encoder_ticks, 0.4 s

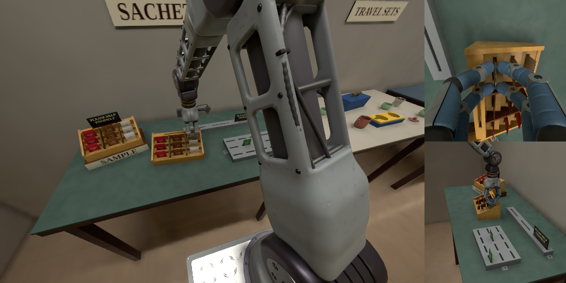R joints -12 31 102 0 47 -165, 839 117 96, 0 0 -100, -100 4 0, 2, tips 19 -8 146, 18 10 146, -18 9 147, -18 -9 146. Torso joints 370. Camera 306 168 527, 71 -20 -68, -27 -96 0
1909,2399,3208,2047,2585,167,2,19,-8,146,18,10,146,-18,9,147,-18,-9,146,370

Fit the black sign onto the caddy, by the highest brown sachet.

1910,2371,3190,2047,2631,165,22,19,-19,146,18,19,146,-18,19,147,-18,-19,146,370
